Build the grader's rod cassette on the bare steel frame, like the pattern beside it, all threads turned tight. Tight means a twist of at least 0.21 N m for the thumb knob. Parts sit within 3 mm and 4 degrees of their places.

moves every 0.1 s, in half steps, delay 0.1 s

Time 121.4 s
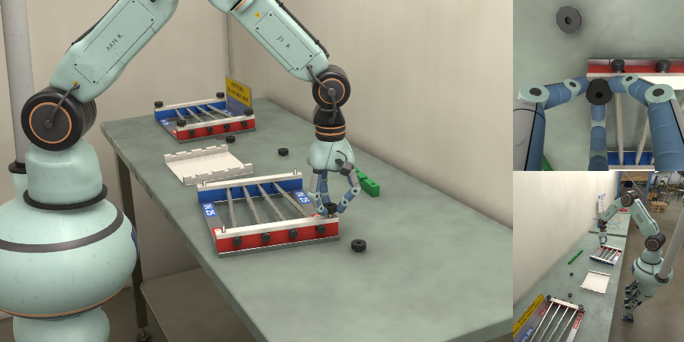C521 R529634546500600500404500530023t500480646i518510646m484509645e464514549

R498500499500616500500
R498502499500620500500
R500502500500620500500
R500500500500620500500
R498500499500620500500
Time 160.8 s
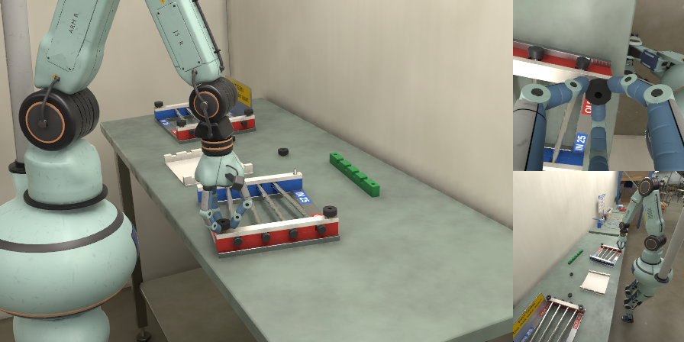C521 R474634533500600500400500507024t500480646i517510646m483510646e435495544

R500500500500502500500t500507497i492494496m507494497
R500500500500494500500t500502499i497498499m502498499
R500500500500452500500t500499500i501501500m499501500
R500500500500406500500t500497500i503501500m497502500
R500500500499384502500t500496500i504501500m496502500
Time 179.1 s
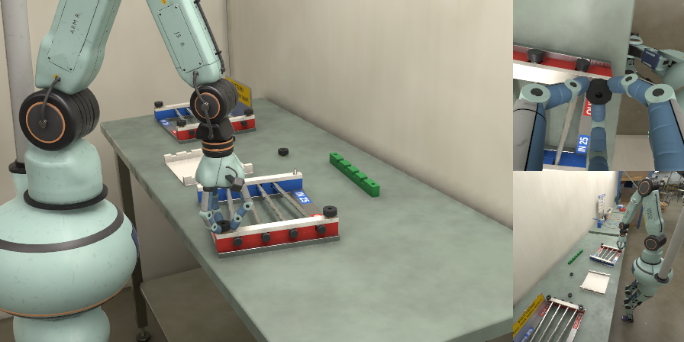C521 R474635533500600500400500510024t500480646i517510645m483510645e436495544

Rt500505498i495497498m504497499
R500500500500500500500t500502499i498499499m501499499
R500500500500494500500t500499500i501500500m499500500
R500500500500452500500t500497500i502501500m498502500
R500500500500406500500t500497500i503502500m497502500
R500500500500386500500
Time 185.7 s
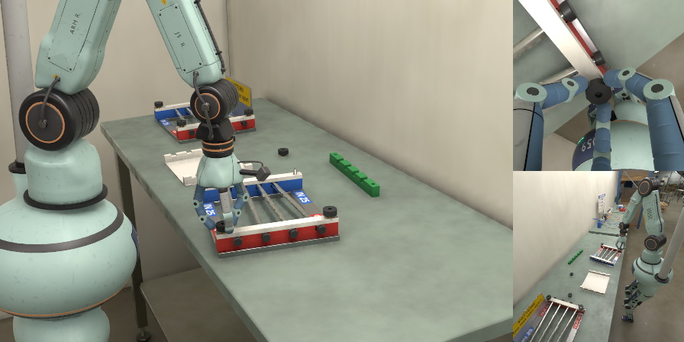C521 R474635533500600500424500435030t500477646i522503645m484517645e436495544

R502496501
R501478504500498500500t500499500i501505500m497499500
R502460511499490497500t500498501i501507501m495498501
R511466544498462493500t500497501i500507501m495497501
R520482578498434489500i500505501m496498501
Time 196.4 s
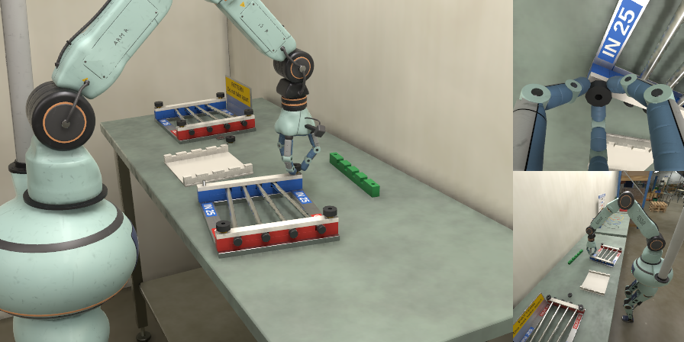C521 R514634606500600505400500497023t500481646i517509646m482510645e457513575

R499506502500620506500
R499506502498620506500
R499506504499620504500i488496495m512493494
R499506504501620504500
R501506503501620504500
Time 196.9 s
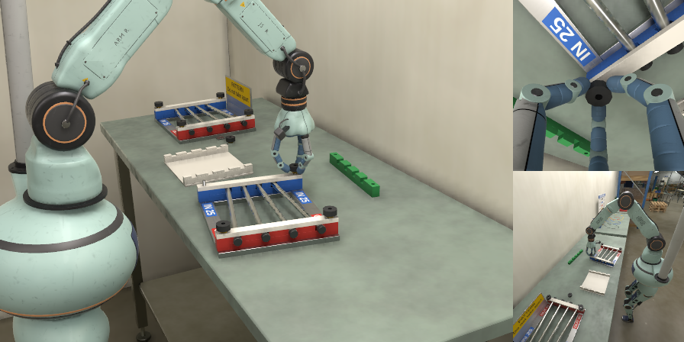C521 R514634606500600504451497587023t500481646i517509646m483510645e456513576

R501506503499620504500
R501506503499620504500
R501506503501620504500
R501506503501620504500
R499506502501620503500
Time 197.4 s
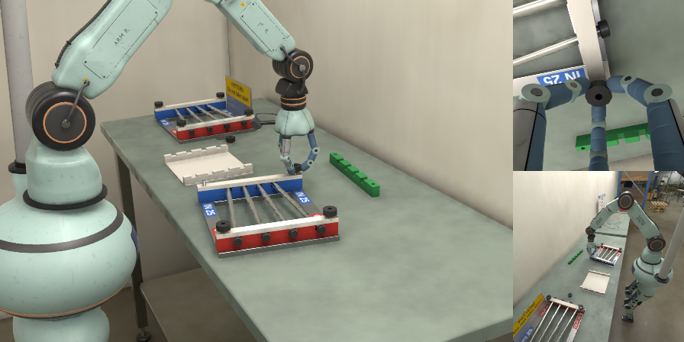C521 R514634606500600503556498583023t500481645i517509646m483510645e456514576

R499506502499620502500
R499506502499622502500
R501506503501622503500
R499506502501620503500i487497495m511492495
R499506502499618502500
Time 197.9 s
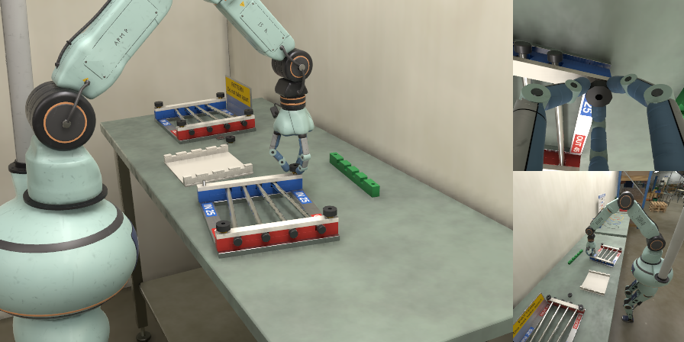C521 R513635606500600502599500485023t500481645i517509646m482510645e456514577

R499506502499620502500
R499506502501620503500
R497506501501620503500
R497506501499620502500i488494494
R497506501499620502500
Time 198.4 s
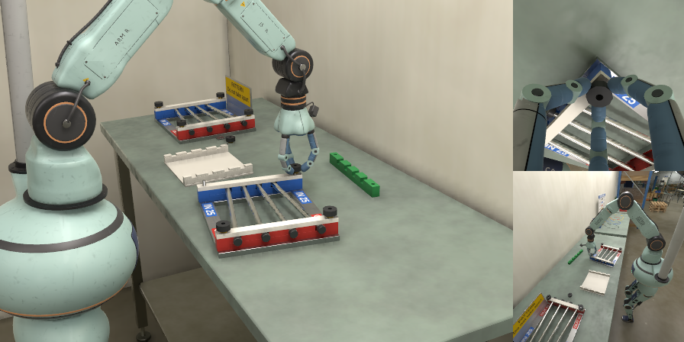C521 R514635607500600501531501405023t500482645i517511646m482511645e456514577

R496506501500620500500
R495506503500620500500t499507497i487495494m512491494
R495504503499612502500
R495504503499572502500
hold
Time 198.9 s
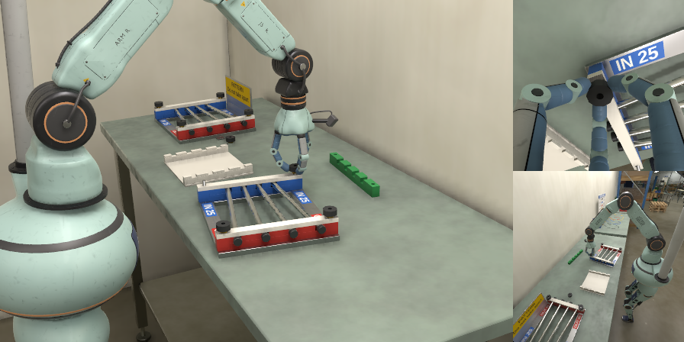C521 R514635607500600500431500428023t500481645i518509646m484511645e456514577

hold
hold
R495506503500502500500t500504498i492498497m505496497
R495506503500494500500t500501500i499500500m501500500
R497504503500452500500t500498500i502501500m498501500
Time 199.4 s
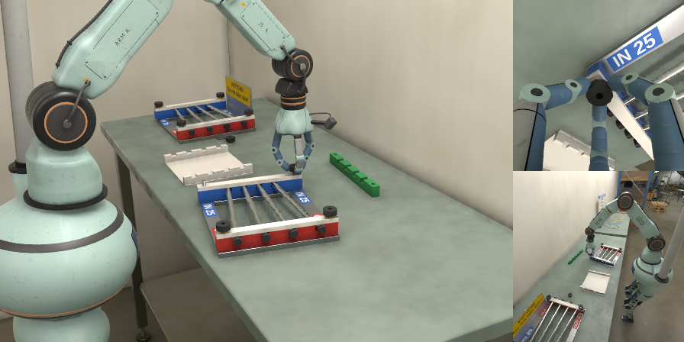C521 R514635607501600500423501437024t500481646i519509646m484511645e456514577

R497504503499406502500t500496500i503502500m496502500
R497504501497384501500
R500500500500380500500m498501500
R500500500500380500500
R498500499500380500500t500499500
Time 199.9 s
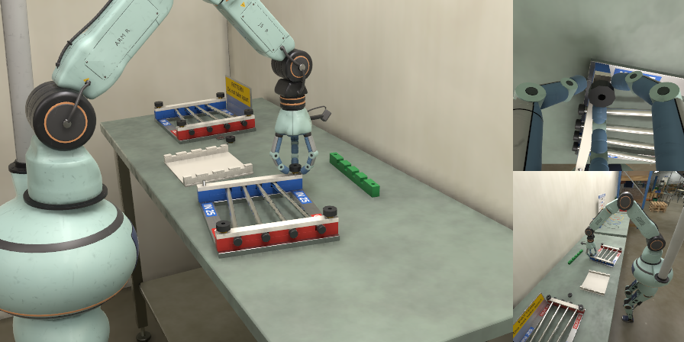C521 R513635607500600500503500400032t500477646i523511646m480513645e456514577

R498500499497380501500t500498500i500501500m498500501
R500498500498382499500m497501501
R502500501500380500500
R500500500499378502500t500499501
R500500500497380501500t500499501i501501501m499500501
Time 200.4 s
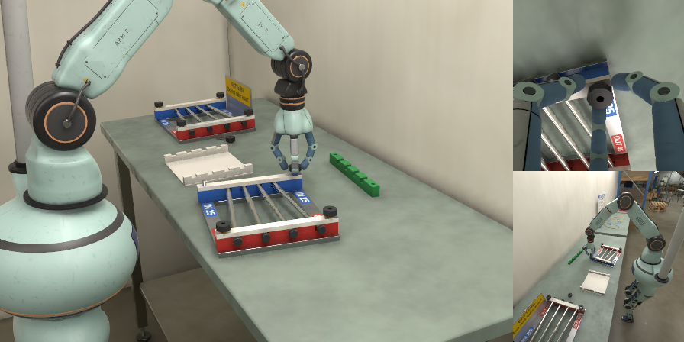C521 R513635607500600500591500459035t500475646i523512646m478513646e456514577

R500500500500380500500
R500500500500380500500
R500500500498382499500
R500500500498380499500
R500500500499378502500
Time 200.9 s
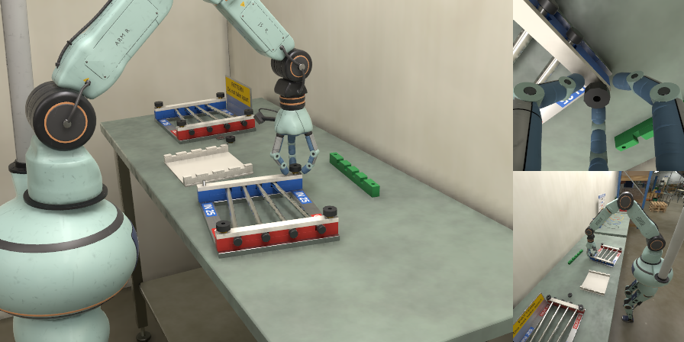C521 R513635607501600500577500564037t500474647i524513647m477513647e456514577

R500500500499380502500
R500500500498380499500
R500500500498380499500
R498500499500380500500
R500500500500380500500
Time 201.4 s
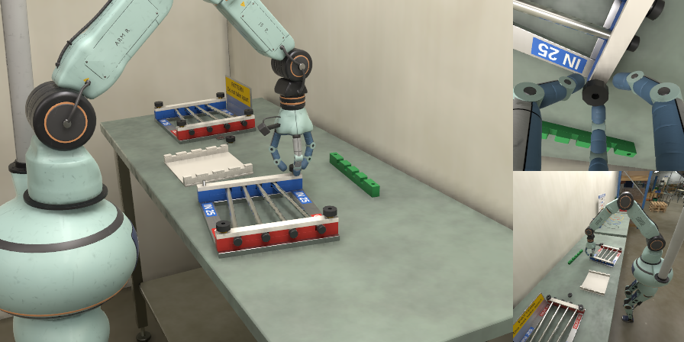C521 R513635607500600500475500597037t500474647i524513647m477513647e456514577

R500498500498380499500
R500498500498380499500
R500500500497382501500t500505500i494497500m504497500
R500500500497380501500
R500500500500388500500t500505500m505497500
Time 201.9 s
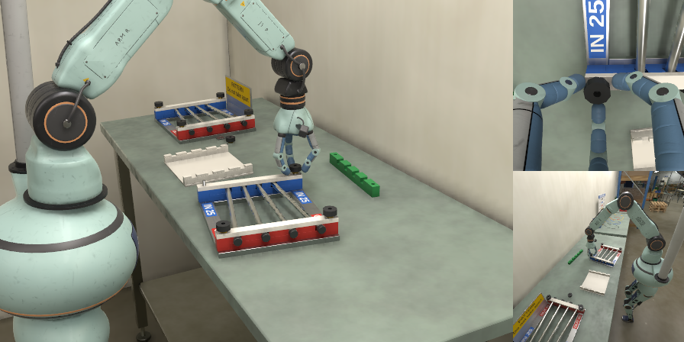C521 R513635607500600500402500519032t500476647i521512647m479512647e456514577

R500500500500430500500t500502499i497498498m503499499
R500500500500480500500t500506497i492494495m507496496
R499500502500544500500t500510495i488491493m511494494
R499500502503594499500i488491493
R499500502503616499500t500511496i487492494m508494496
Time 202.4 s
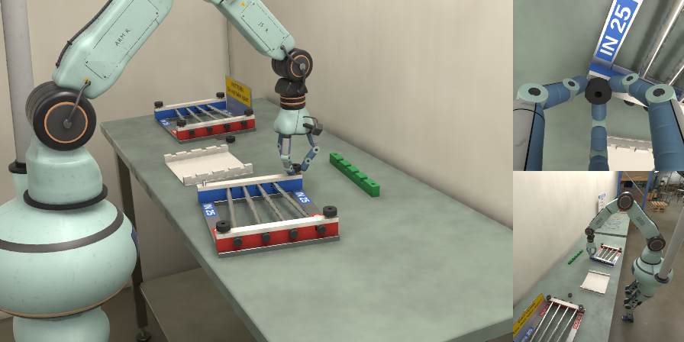C521 R513635607500600500400500501024t500478646i519510646m486509644e456514577

R500498500500620500500i486493494
R498498499500620500500
R498500499502620501500i487493494
R498500499502620501500
R496500501502620501500
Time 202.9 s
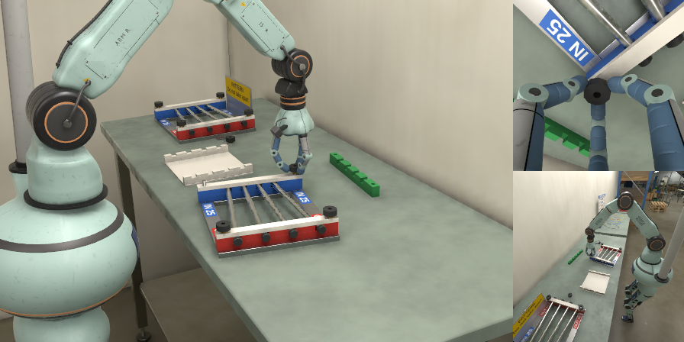C521 R514635607501600500457500590023t500478646i517510646m485508645e456514577

R496500501500620500500i489492494
R496500501501620503500
R496500501502620501500t500511495i491492495m511495495
R496500501502620501500
R495500503502620501500
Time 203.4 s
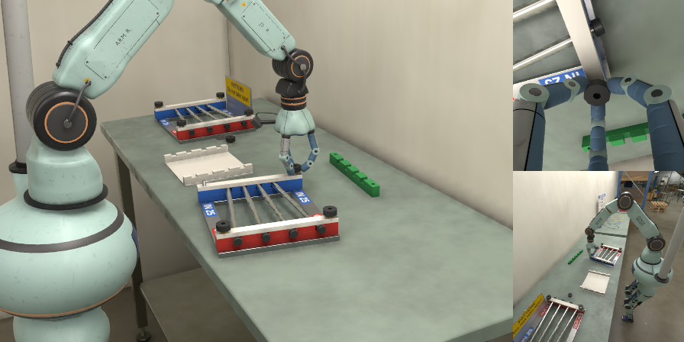C521 R514635607501600500563500578023t500479646i516510646m484509645e456514577

R495500503502620501500
R495500503500622500500
R494500504502622501500i491491495m511492494
R494500504502620501500
R497500503502620501500
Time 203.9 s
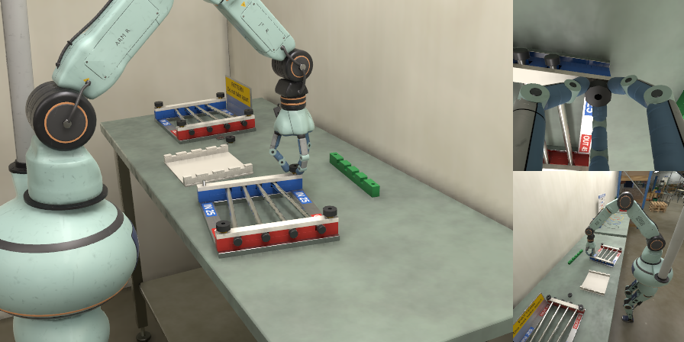C521 R514635606501600500597499476023t500481645i516511646m484511645e456514577

R496500505502620501500
R496500505502618501500t500508497i490490494m510489494
R496500505500620500500
R496500505500620500500
R498500506503620499500
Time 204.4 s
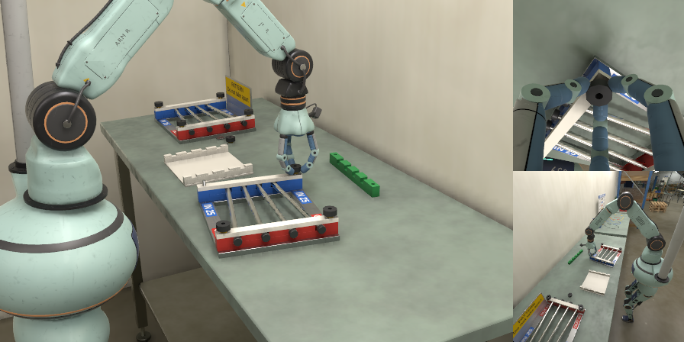C521 R513635606500600499521499402023t500481646i518511647m485512645e456514577

R499500504503620499500i488491494
R499500504502622501500
R498500506500614500500
R499500504500570500500i487493493m508488494
R499500504500526500500
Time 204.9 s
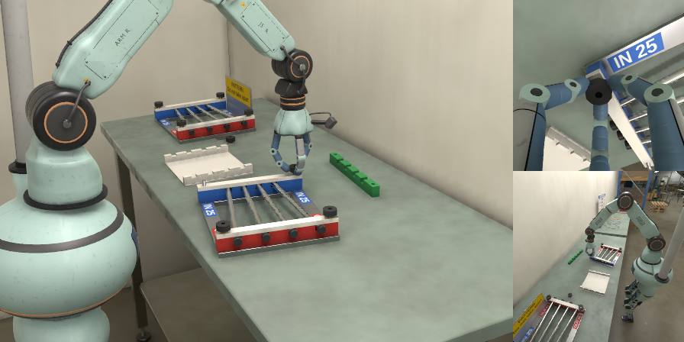C521 R513635606500600500426500433023t500480646i519509647m486511645e456514577

hold
hold
Rt500507497i490496496m506493496
R501500504500492500500t500502499i496498499m502497499
R501500504500450500500t500499500i501500500m499500500
R499500504500404500500t500497500i503501500m497501500
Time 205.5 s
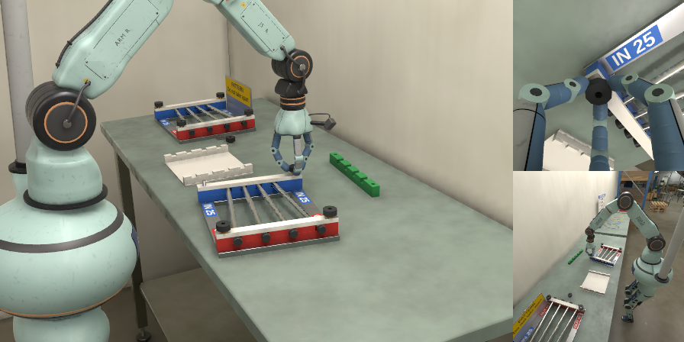C521 R513635606500600500423500436024t500479646i519510647m486511645e456514577

R499500502500382500500t500495500i504501499m496502500
R501500503500380500500
R502500501500380500500t500498500
R500500500500380500500m498501500
R501500498500380500500m499500500
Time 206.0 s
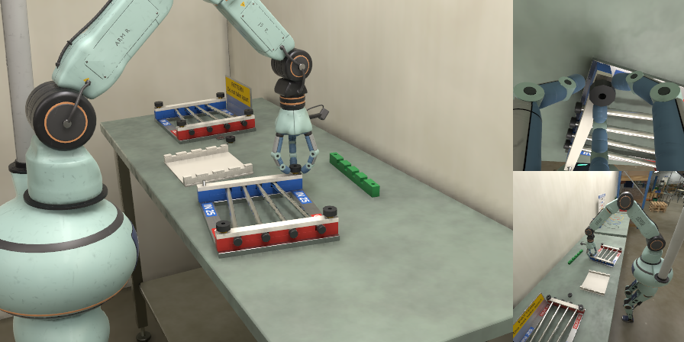C521 R513635607500600500513500401034t500474646i523512646m481513645e456514577

R500500500497380501500
R500500500497380501500
R500500500500380500500
R500500500500380500500
R500500500500380500500
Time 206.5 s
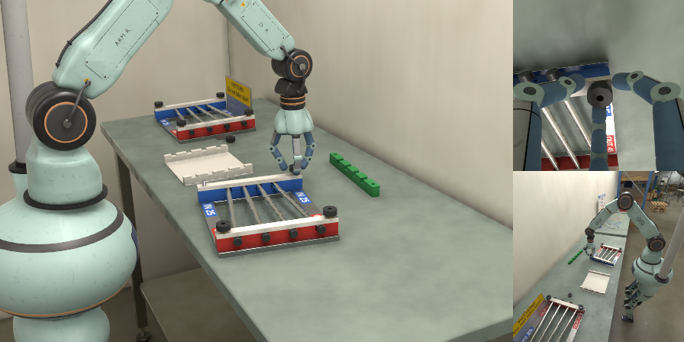C521 R513635607500600500595500470035t500474646i523512646m479513645e456514577

R500500500500380500500m502501500
R500500500498380499500
R500500500498380499500m501500500
R499500502497380501500
R500500500497380501500
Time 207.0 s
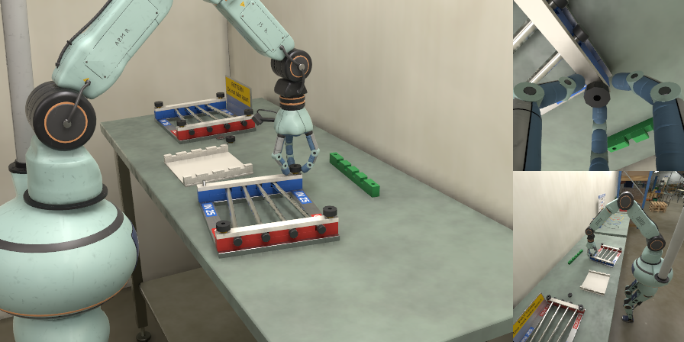C521 R513635607501600500569499573035t500474646i523512646m480514646e456514577

R500500500500380500500t500499500i500501500m498500500
R500500500500380500500m498500501
R500500500498380499500m497500501
R500500500498378499500
R500500500499380502500
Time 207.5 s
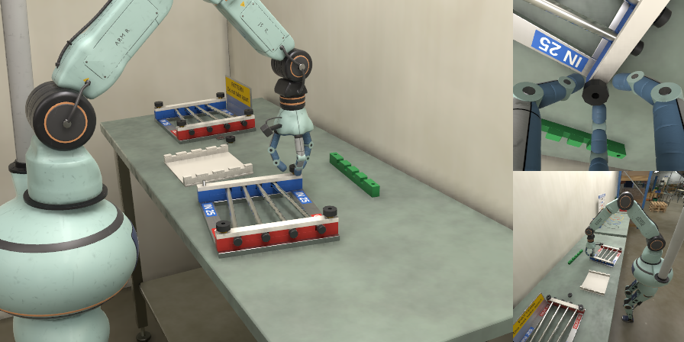C521 R513635607500600500464500593037t500473646i523513646m478513646e456514577

R500500500499380502500
R500500500498380499500t500504500i497498500m504497500
R500500500498380499500
R500500500500388500500t500504500i497498500m504497500
R500500500500428500500t500504500i496498500m503498500
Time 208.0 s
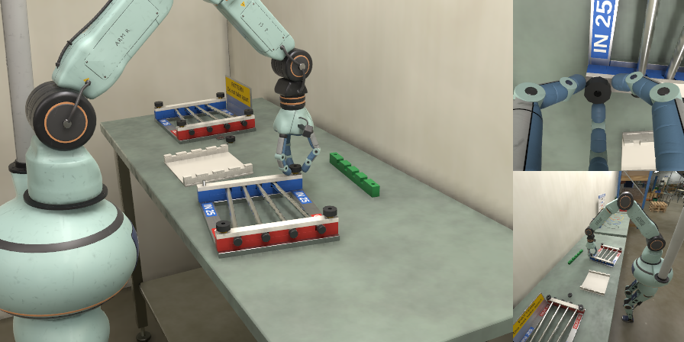C521 R513635607500600500400500508032t500476646i521512646m480512647e456514577

R500500500500482500500t500501500i499500500m502499499
R500500500500544500500t500504498i495496497m506497497
R500502500500594500500t500507497i492494496m509495496
R500502500500616500500t500507497i491495496m508495496
R498500499503620499500t500508497i490496496m508495496
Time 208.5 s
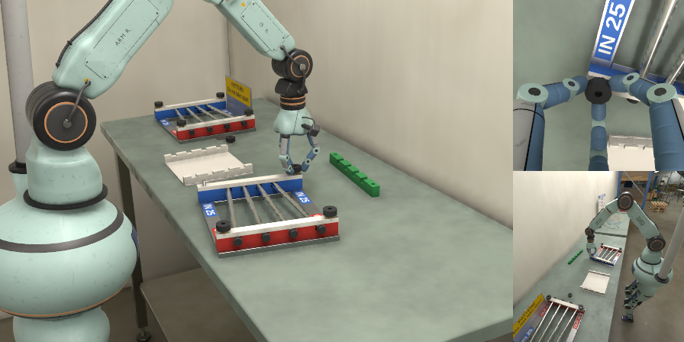C521 R513635607500600500401500512025t500479646i519510645m485509645e456514577

R498500499503622499500t500509496i490495495m509494495
R498500499500620500500i490495495
R498500499499620502500i491495496
R496500501502620501500
R496500501502620501500
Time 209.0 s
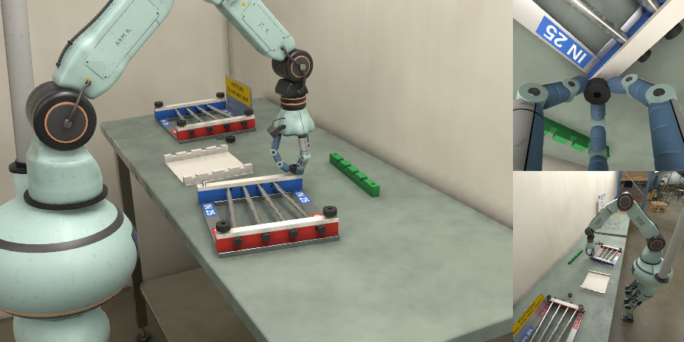C521 R514635607500600500468500595023t500478646i517510645m484508645e457514577

R496500501502620501500
R496500501500622500500
R493500502500620500500i493494496m512495494
R495500503502620501500
R495500503502620501500i494493496m513494494
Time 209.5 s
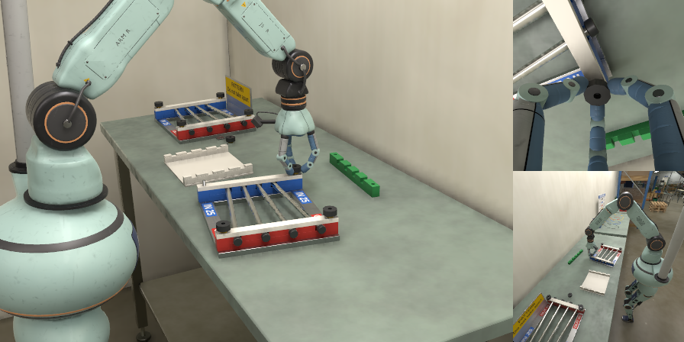C521 R514635606501600499571500570023t500479645i516511645m483509645e456514577

R494500504502620501500
R494500504502620501500
R496500505502620501500
R496500505502620501500i493491496m512491494
R498500506501620498500
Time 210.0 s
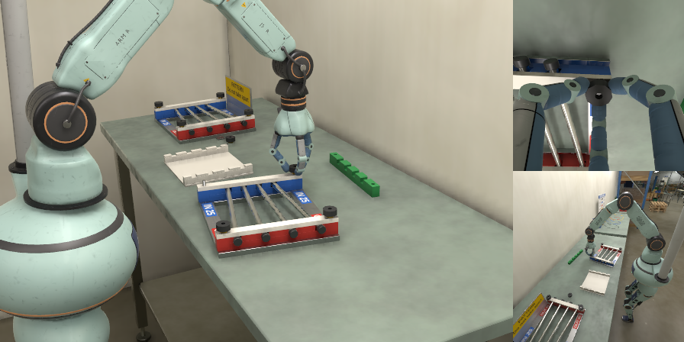C521 R514635606500600500594500466023t500480645i517511645m484510645e457514577

R497500508501620498500
R497500508502620501500
R500500506502620501500
R500500506501620498500i491491495
R500500506501618498500m510490494
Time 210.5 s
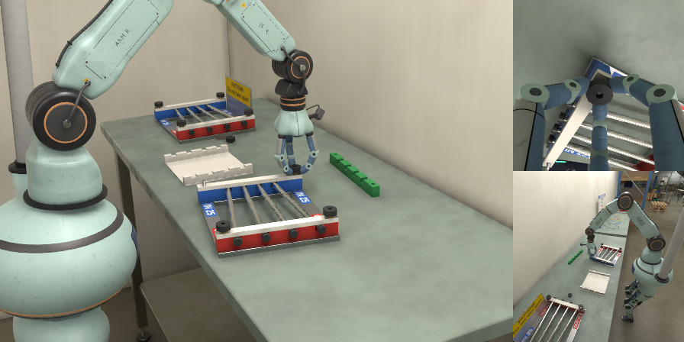C521 R513635606500600500510500400023t500481645i518511646m485511645e457514577

R501500504503620499500
R501500504503612499500
R501500503500572500500
R501500503500526500500
Ri489494495m508491495
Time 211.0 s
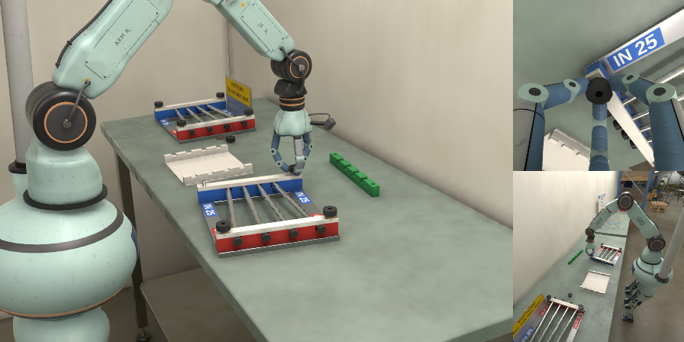C521 R513635607500600500424500436023t500480645i519510646m486510645e456514577

hold
Rt500506498i491496496m506493496
R501500503500500500500t500502499i497498499m502498499
R501500503500494500500t500499500i501500500m499501500
R501500503500452500500t500497500i503501500m497502500
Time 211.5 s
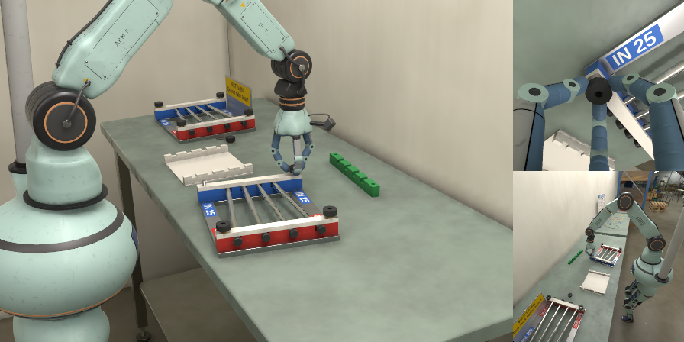C521 R513635607500600500422500437024t500479646i519510646m485510645e456514577

R501500503500404500500t500497500
R502500501500382500500
R500500500500380500500
R500500500500380500500
R500500500500380500500
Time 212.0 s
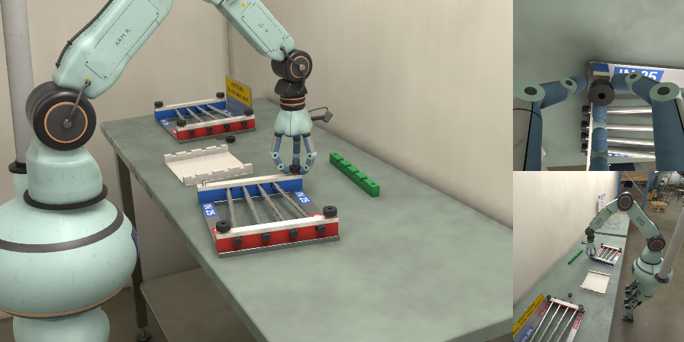C521 R513635607500600500491500400031t500476646i522512646m482512645e456514577

R500500500498380499500m501500500
R500500500498380499500t500501500
R502500501497380501500
R503500499499380502500m503501499
R502500501500380500500m505501499
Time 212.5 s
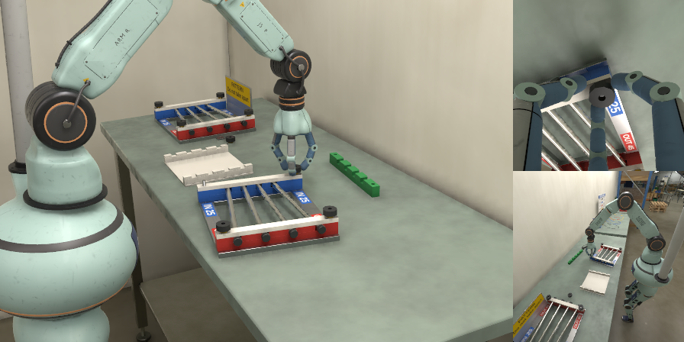C521 R513635607500600500586500449032t500477646i522511646m480510646e456514578

R502500501500380500500m505502499
R501500503500380500500m506502499
R501500503498380499500
R499500502498378499500m507502498
R499500502499378502500
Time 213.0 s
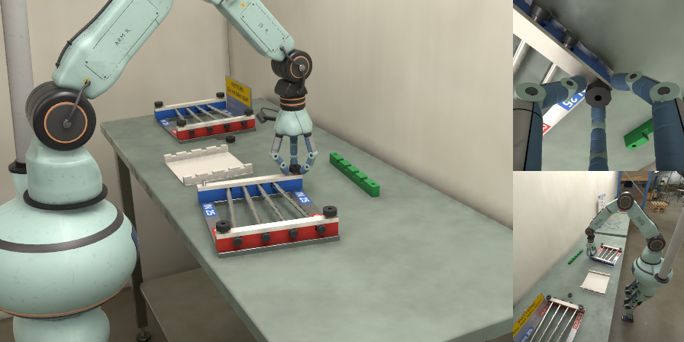C521 R513635607501600500584499555031t500477646i522511646m481512646e456514577

R499500502499378502500
R499500502498380499500m506500498
R499500502498382499500
R500500500500380500500m502498499
R500502500500378500500
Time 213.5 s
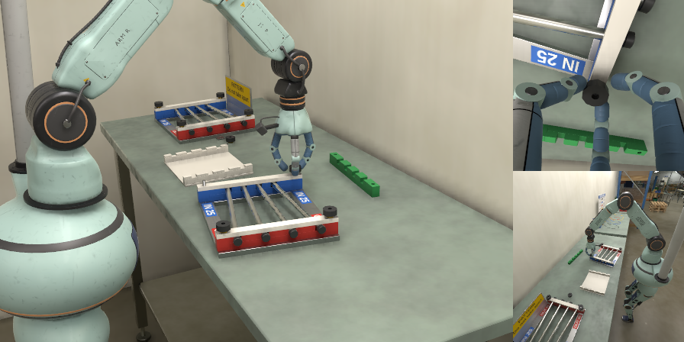C521 R513635607500600500487500599030t500476646i522511646m485514644e456514577

R500500500498380499500m501498499
R500500500498380499500t500501499
R500500500497380501500t500499501i497500501m495499502
R498500499497380501500t500498501
R500500500500388500500i496499501m495500503
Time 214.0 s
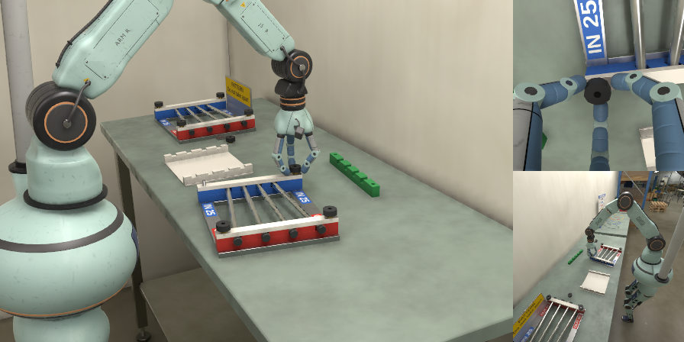C521 R513635607500600500405500530029t500476646i522511646m485512644e457514577

R500500500500428500500t500502499i498499499m500499500
R500500500500480500500t500507498i493496497m507496498
R500500500500544500500t500511496i489493494m512493494
R500500500500594500500t500509496i488493493m512493494
R500500500502616501500t500505498i492496496m505497498
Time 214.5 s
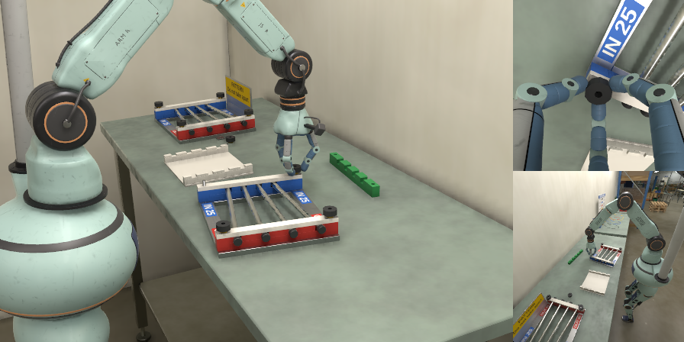C521 R513635607500600500400500491024t500478645i519511646m485509645e456514577

R500500500503622499500t500506498i491495496m506497498
R498498499500620500500t500507498i490495496m507497497
R498500499500620500500t500508497i489494495m509496496
R498500499500622500500m510496495
R496500501502620501500
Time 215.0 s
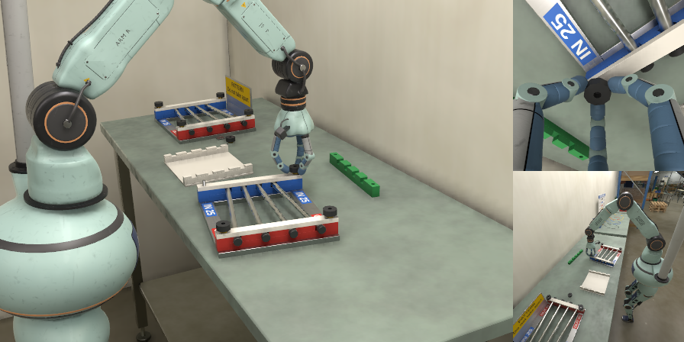C521 R514635607500600500447500585024t500478646i517510646m484508645e457514577

R496500501502618501500i491494495
R496500501502620501500
R495500503502622501500
R493500502502620501500
R495500503502620501500i492493496m512497495
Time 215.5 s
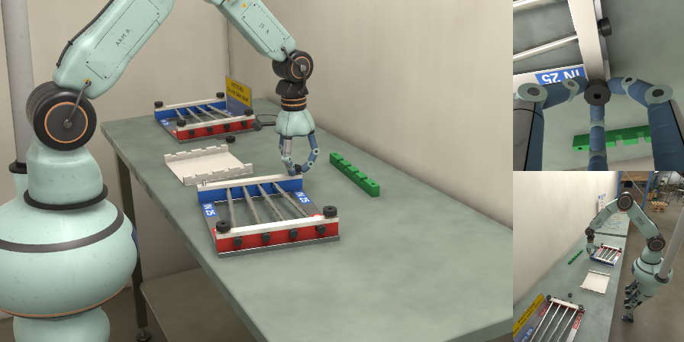C521 R514635607501600500554499584024t500478645i516511645m483508645e457514577

R494500504502620501500
R494500504502620501500
R496500505502622501500i492491495m513496494
R496500505502620501500
R498500506502620501500
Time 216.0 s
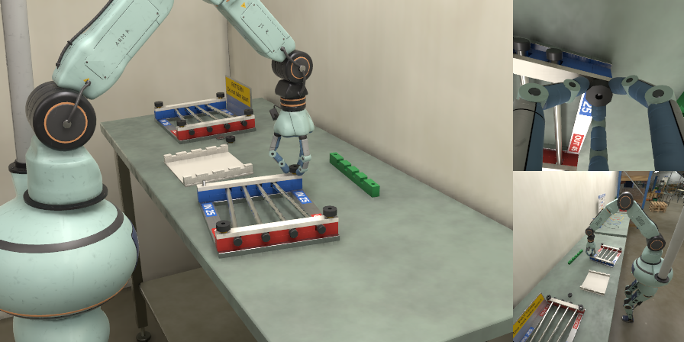C521 R514635606500600500599500488024t500480645i517512646m484510645e457514577

R498500506500620500500
R500500506500620500500
R500500506503620499500
R500500506503622499500t500505498i489490494m510493495
R501500504500622500500
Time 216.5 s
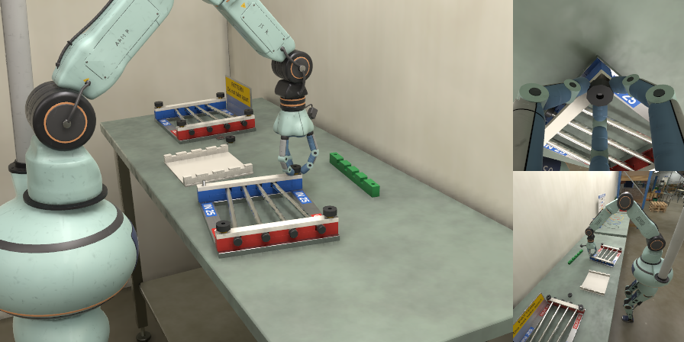C521 R513636606500600500533500405024t500481645i518512646m485511645e457514577

R501500504500620500500
R501500504501620498500
R501500503503612499500
R501500503502570501500i487492493
R501500503500526500500
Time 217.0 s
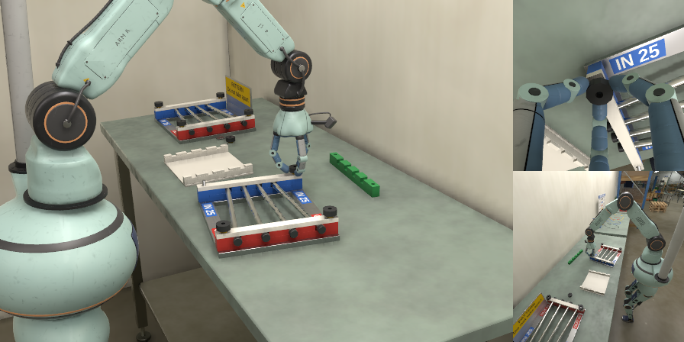C521 R513636607500600500430500428023t500480645i519510646m486510645e457514577

hold
hold
R501500503500500500500t500505498i490495496m506496497
R502500501500492500500t500502499i497498499m502499499
R502500501500450500500t500499500i501500500m499501500
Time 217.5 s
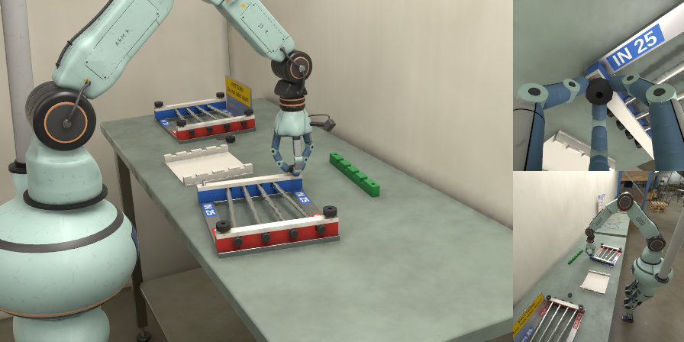C521 R513636607500600500422500437024t500479645i519511646m486510645e457514577

R501500503500406500500t500497500i503501500m498501500
R501500503500384500500t500497500m498501500
R500500500500380500500t500498500
R501500498500380500500
R500500500498380499500
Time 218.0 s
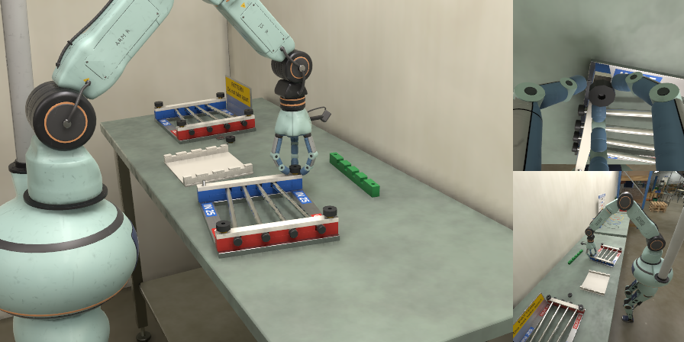C521 R513636607500600500503500400031t500476645i522512646m482511645e457514577

R500500500498380499500
R500500500500380500500m502502499
R503500499499380502500m503502499
R502500501497380501500m503501499
R502500501498380499500m504501499
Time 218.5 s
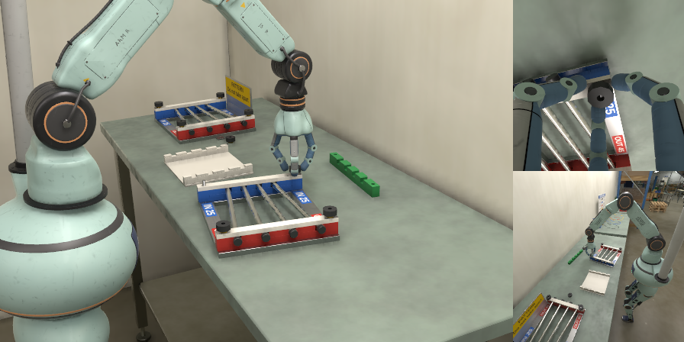C521 R513635607500600500591500459032t500476645i522512646m480511645e457514577

R499500502500380500500m505501499
R499500502500380500500
R500500500500380500500m505500498
R499500502497378501500m506499498
R499500502497378501500
